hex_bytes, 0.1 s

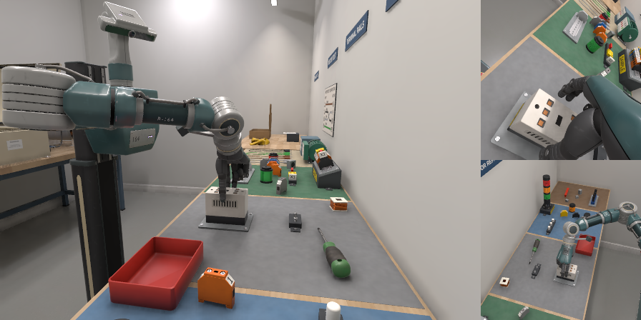R -34 217 686, -1 100 0, 16 1 99, 85, tips 15 -3 124, 24 95 125, 6 98 125, -10 40 66, -21 39 59. Base. Camera 302, 0 19 98, 100 0 0

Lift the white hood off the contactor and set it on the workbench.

8037FC802800800800266800800800800800800800800800800800800800800800800800800
